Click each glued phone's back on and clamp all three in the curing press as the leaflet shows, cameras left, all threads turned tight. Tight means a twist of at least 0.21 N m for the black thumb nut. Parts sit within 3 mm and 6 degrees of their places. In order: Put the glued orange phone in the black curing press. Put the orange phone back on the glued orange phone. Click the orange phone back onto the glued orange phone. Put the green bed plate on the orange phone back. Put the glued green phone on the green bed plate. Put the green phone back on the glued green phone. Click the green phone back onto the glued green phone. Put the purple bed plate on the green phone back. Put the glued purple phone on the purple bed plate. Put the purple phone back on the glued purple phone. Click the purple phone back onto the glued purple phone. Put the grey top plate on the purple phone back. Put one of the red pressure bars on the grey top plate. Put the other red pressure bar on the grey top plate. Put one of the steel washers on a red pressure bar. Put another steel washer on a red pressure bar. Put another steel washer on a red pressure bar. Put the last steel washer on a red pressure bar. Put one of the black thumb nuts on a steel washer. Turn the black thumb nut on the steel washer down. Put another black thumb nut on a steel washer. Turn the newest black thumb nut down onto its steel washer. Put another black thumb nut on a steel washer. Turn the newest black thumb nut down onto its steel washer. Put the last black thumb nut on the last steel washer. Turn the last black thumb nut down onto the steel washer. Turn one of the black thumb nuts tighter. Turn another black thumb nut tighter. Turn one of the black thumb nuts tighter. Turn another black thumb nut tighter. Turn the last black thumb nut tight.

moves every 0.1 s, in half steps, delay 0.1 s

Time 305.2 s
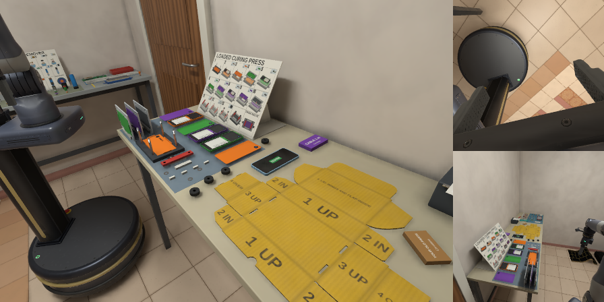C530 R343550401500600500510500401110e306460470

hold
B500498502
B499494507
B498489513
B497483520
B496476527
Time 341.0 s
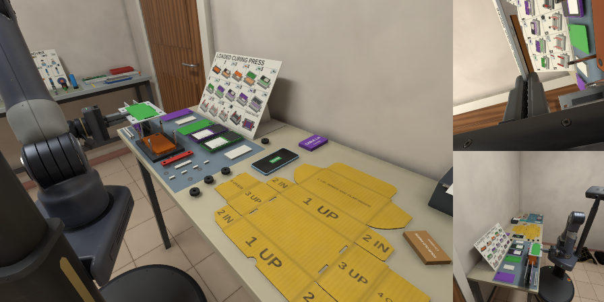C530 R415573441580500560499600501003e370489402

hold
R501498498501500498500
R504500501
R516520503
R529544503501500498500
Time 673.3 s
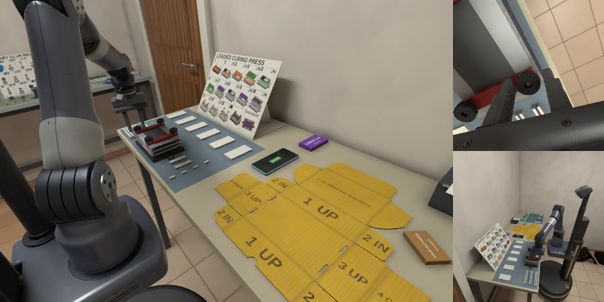C530 R413592453500600500410501457037e421491381

R501466498500414500500
R505460497500396500500
R510464495500390500500
R521476491500392500500
R532484490500390500500
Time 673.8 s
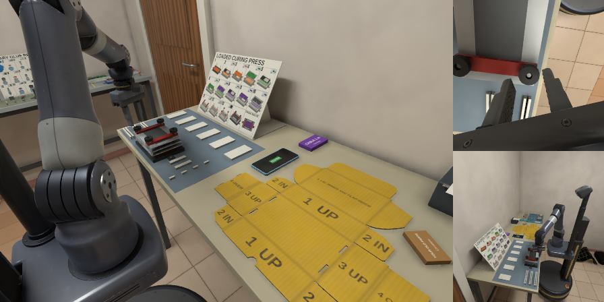C530 R413585452500600500462501408037e422489377

R537494490500392500500
R542498488500392500500
R543498486500390500500
R543498486500390500500
R542500488500390500500
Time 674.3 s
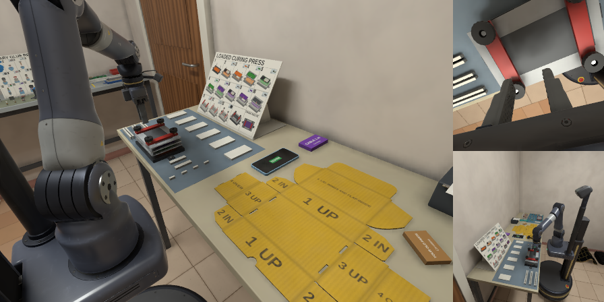C530 R423583450500600501559500419037e425487374

R542500488500392500500
R543498486501392498500
R543498486501390498500
R542498488498392499500
R543500489498390499500
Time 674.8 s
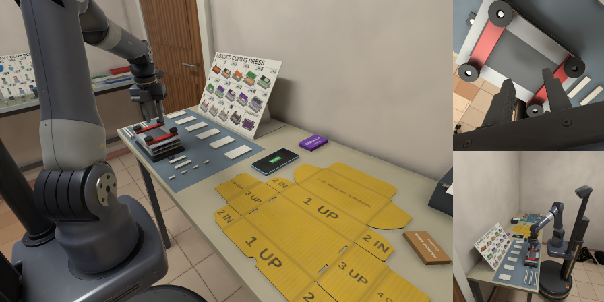C530 R435583446500600501600500508037e429486372

R542500488500392500500
R543500486500392500500
R539502488501392498500
R533508489501390498500
R523518491500390500500
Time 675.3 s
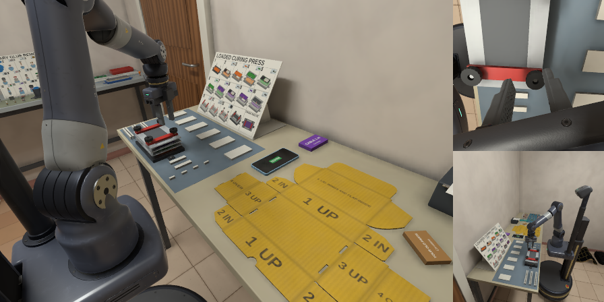C530 R445583444500600500554500584037e432486370

R515528494500392500500
R507536498500390500500
R501536498500398500463
R500522497501438498500
R500506497501478498500
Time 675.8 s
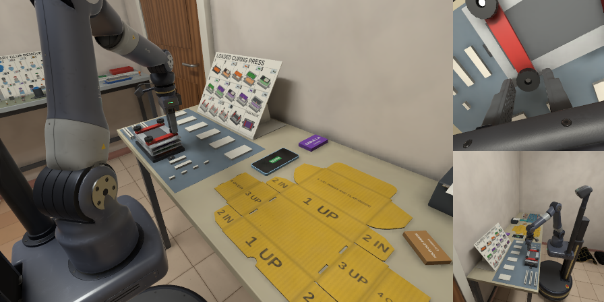C530 R449591443500600500449500586036e434487374

hold
R500498497500508500500
R501498498500548500500
R501498498500592500500
R501498498500614500500
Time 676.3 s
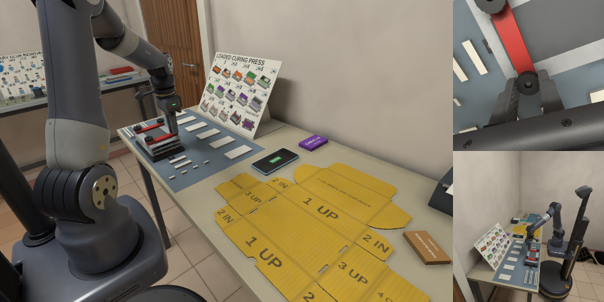C530 R449592443501600500446500584026e434487374

R501498498500616500500
R501498498500616500500
R501498498500618500500
R501498498500618500500
R501498498500618500500
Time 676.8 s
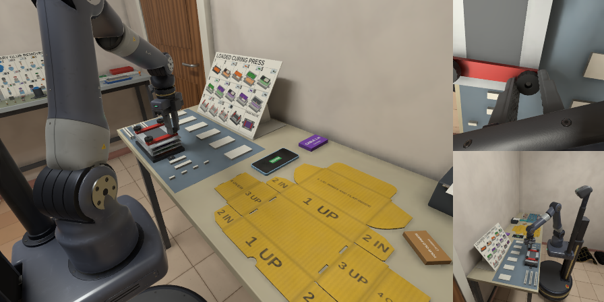C530 R449593443501600500555500583026e434488374

R501498498500618500500
R501498498500618500500
R501498498500618500500
R500498497500618500500
R500498497500618500500
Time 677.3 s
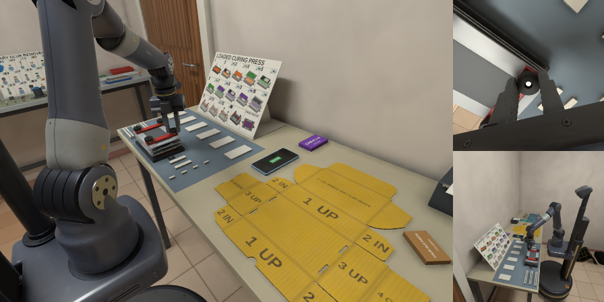C530 R449593443500600500599500490026e434488374

R500498497501618498500
R500498497501616498500
R500498497500618500500
R500498497500620500500
R501498498500622500500
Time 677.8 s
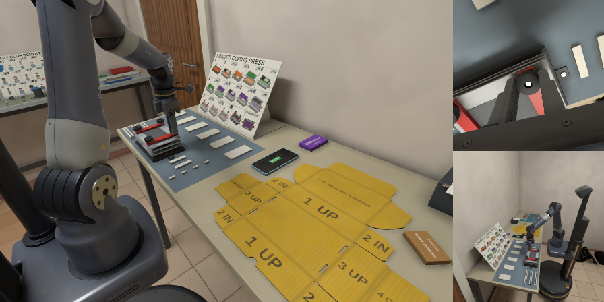C530 R449593443501600500548500412028e434487374

R501498498502620501500
R503498497502620501500
R500498497500620500500
R500500497500620500500
R500500497500620500500
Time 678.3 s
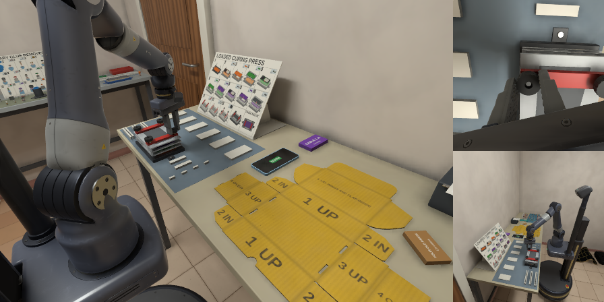C530 R449593443500600500444500417028e434487374

R500500497500612500500
R500498497500572500500
R500498497500526500500
hold
R500498497500504500500
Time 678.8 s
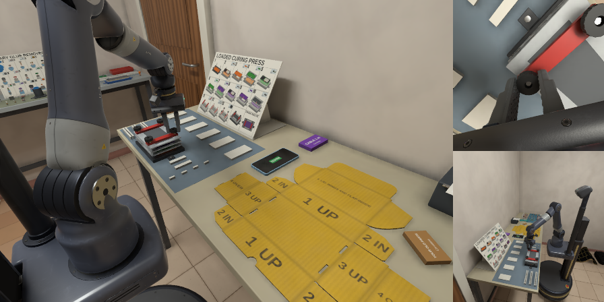C530 R449593443501600500401501487026e434487374

hold
R500498497500504500511
hold
hold
hold
R501498498500494500500
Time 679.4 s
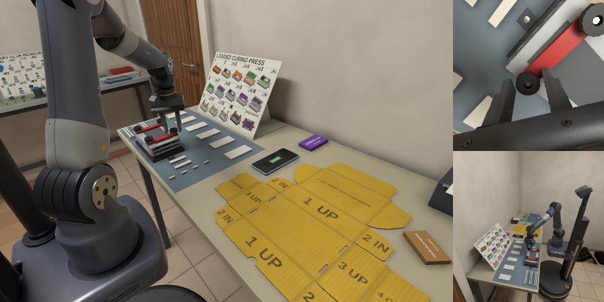C530 R449592443500600500401501489037e434487374

R501486498500454500500
R500474500500412500500
R497472503500394500500
R494478508500390500500
R488484514500388500500
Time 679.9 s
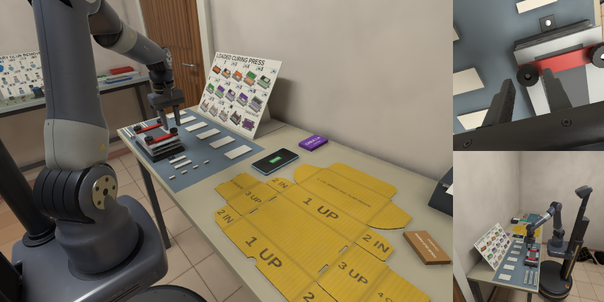C530 R449588443501600500420501440037e434487372

R485490518500388500500
R482494521502390501500
R481496523500388500500
R483496523500390500500
R483494523500390500500
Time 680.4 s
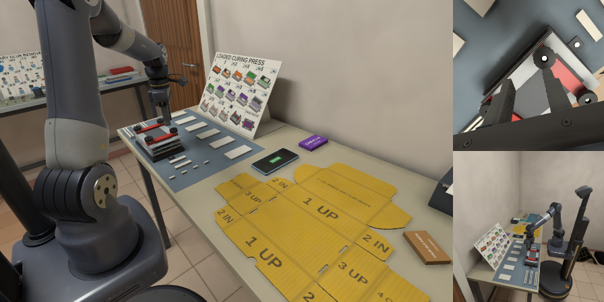C530 R445586449501600500512500401037e432488375

R481494523500390500500
R481494523500388500500
R483496523500388500500
R483496523500390500500
R481494523500390500500
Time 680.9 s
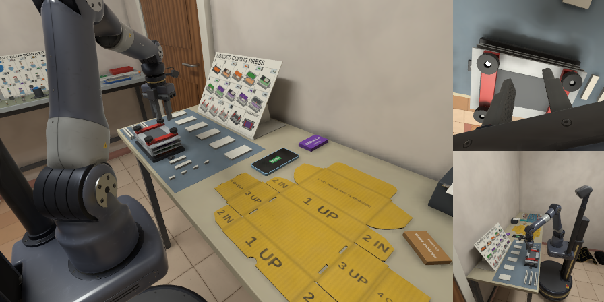C530 R440585455501600500592500461037e431490380

R481494523500388500500
R482496524500390500500
R482494524500388500500
R482496521500388500500
R483500520500390500500
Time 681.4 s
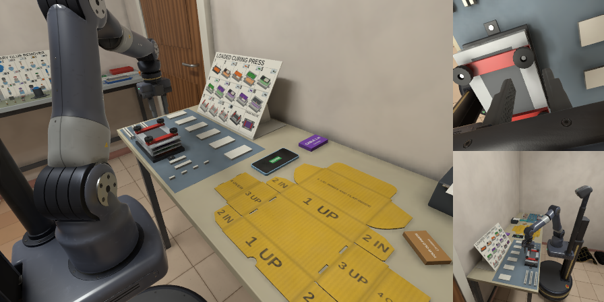C530 R434584463501600500574500568037e429493385

R487506515500390500500
R491514511500388500500
R496520505502390501500
R500526500500390500500
R500530497500390500500
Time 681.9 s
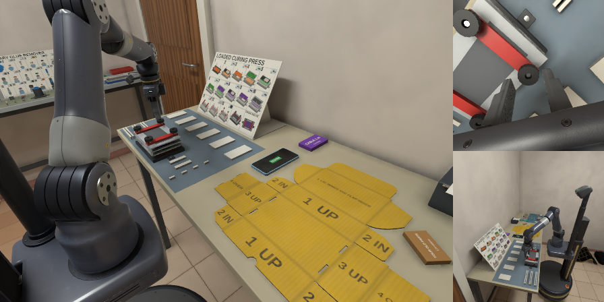C530 R432587467500600500480500598037e428495389

R498528499500396500463
R501516498500436500500
hold
hold
R501500498502508501500
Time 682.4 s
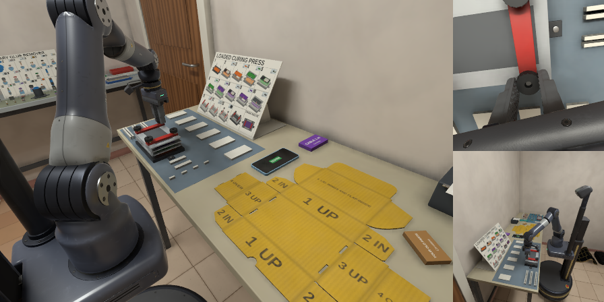C530 R431592467501600500428501569026e428497391

R501500498502548501500
R501500498500592500500
R501500498500614500500
R501500498501616498500
R501500498501616498500
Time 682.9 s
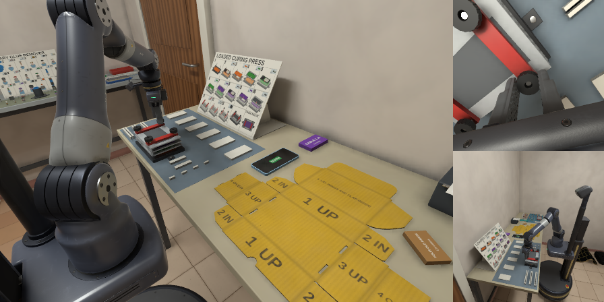C530 R431592467500600500487500599026e428497391

R501500498500618500500
R501500498500618500500
R501500498500616500500
R501500498500616500500
R501500498500616500500
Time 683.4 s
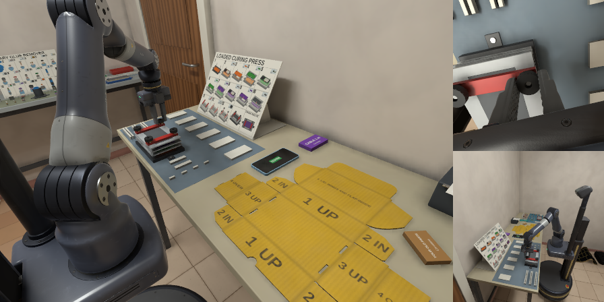C530 R431592467500600500582500557026e428497391

R500500497500616500500
R500500497500616500500
R500500497500618500500
R500500497500616500500
R500500497500618500500
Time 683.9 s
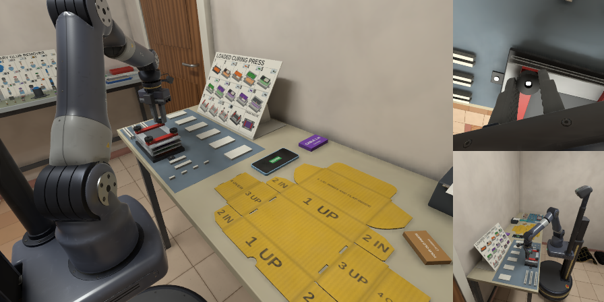C530 R431592467500600500589500455027e428497391

R501500498500622500500
R501500498500622500500
R501498498500620500500
R500498497500618500500
R500498497500618500500
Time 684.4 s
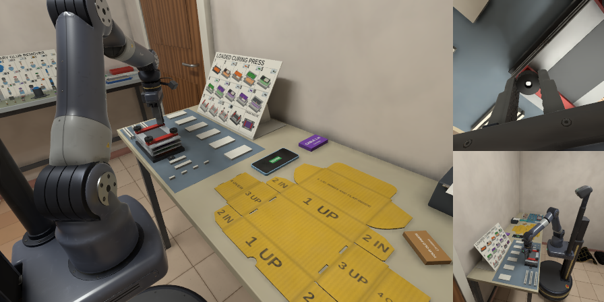C530 R431592467500600500501500400027e428497391

R500498497500620500500
R503498497500620500500
R501498496500620500500
R500498497500612500500
R498498499500570500500
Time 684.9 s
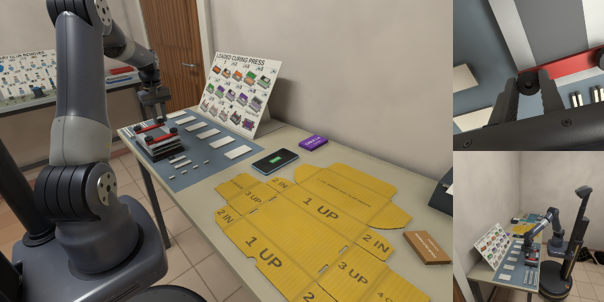C530 R432592467500600500412500452028e428497391

R500498497500528500500
hold
R500498497
R500498497500502500510
hold
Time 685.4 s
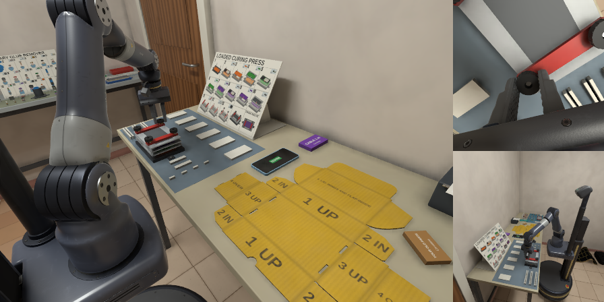C530 R431592467500600500404500471027e428497391

hold
hold
R501496498500494500500
R501482498500456500500
R500464497500416500500
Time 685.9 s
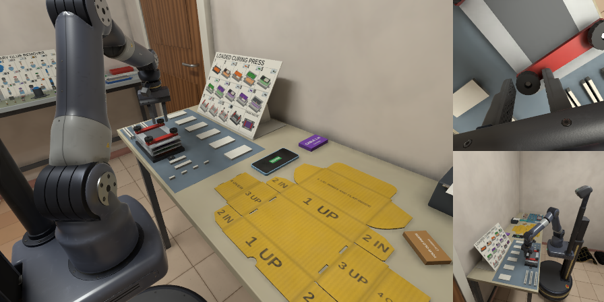C530 R431592467500600500406500466036e428497391

R501460493500398500500
R500466487500394500500
R501476477500394500500
R500484469500394500500
R499492460500392500500
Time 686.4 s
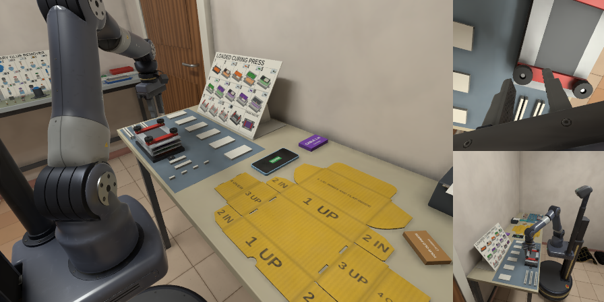C530 R431583463501600500474500404036e428493386

R499496457500394500500
R499498455500394500500
R500500453500392500500
R500500453500392500500
R501498456500392500500
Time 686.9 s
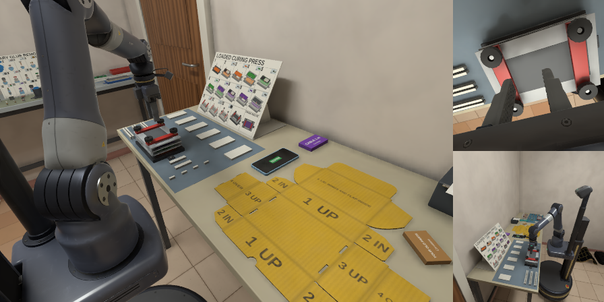C530 R431583452500600501567500426036e428488377

R501498456500394500500
R501498456498394499500
R501498456498394499500
R499500455500394500500
R500500453500394500500
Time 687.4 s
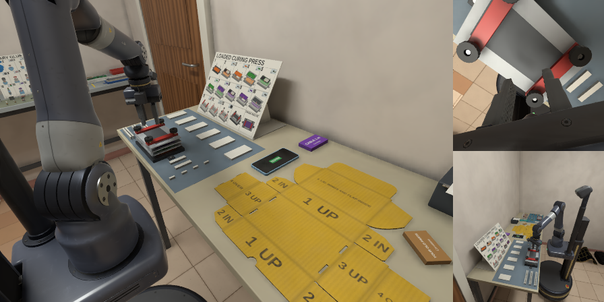C530 R431583440501600500599499516036e427485367

R501500456500394500500
R499502460500392500500
R501508464498392499500
R501518474498394499500
R500528484500394500500
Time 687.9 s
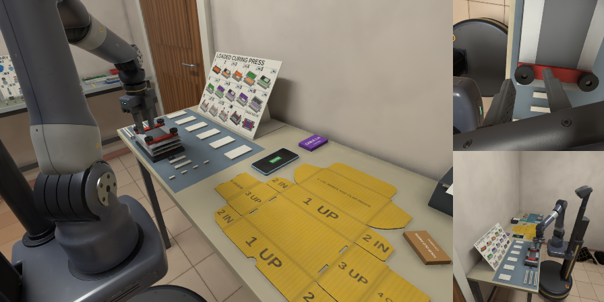C530 R430584431501600500549499587036e427482359

R499536492500394500500
R501536496500402500463
R501522498500438500500
hold
R501500498
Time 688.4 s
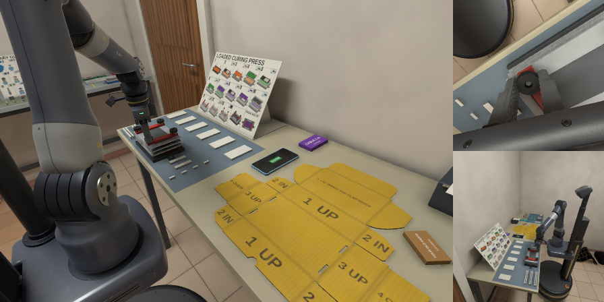C530 R430592429501600500464500593026e427483362

R501500498500508500500
R501500498500548500500
R501500498500592500500
R501500498500612500500
R501500498500616500500
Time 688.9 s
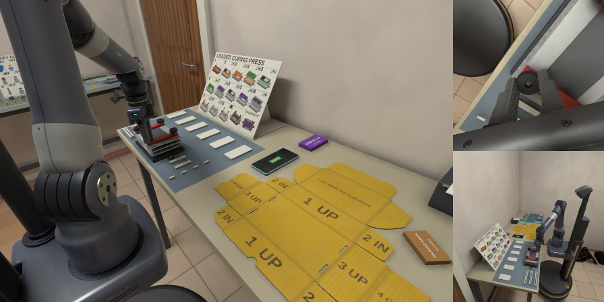C530 R430592429501600500499500600026e427483362

R501500498500618500500
R501500498500620500500
R501500498500618500500
R501500498500618500500
R501500498502620501500
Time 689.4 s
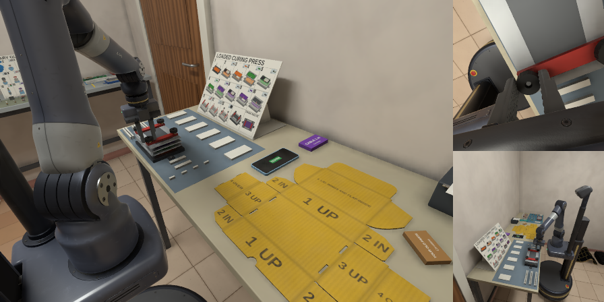C530 R430593429501600500592500539027e427483362

R500500497502620501500
R501500496500620500500
R500500497500618500500
R501500498500620500500
R501500498500620500500
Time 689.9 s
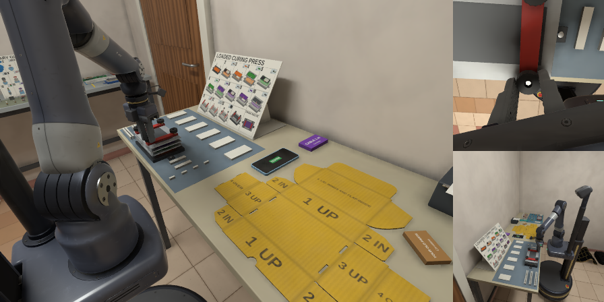C530 R430593429501600500577500436027e427483362

R501500498500620500500
R501500498500620500500
R501500498500620500500
R501498498500620500500
R500498497500620500500
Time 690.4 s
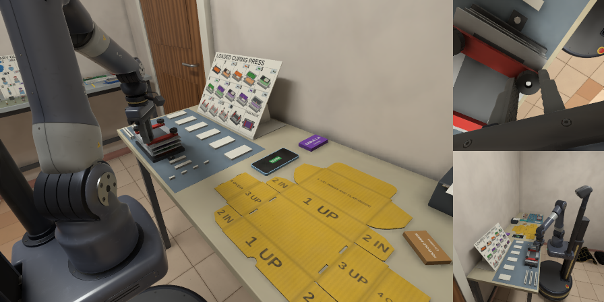C530 R430593429500600500490500400027e427483362

R500498497500620500500
R501498496500620500500
R501500496500612500500
R501500496500570500500
R500500497500526500500
